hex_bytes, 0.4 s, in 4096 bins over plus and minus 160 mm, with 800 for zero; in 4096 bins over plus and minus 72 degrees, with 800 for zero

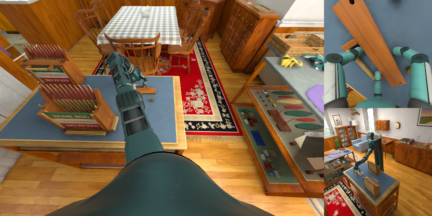R -168 544 559, 0 100 1, -86 1 -51, 82, tips 0 -49 152, 43 25 152, -43 25 152. Base. Camera 1429, 0 81 59, 100 0 0

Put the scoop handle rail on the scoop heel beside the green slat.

8008008007FC80180493C80084C7FF7C87E47FD8377D87FF800800800
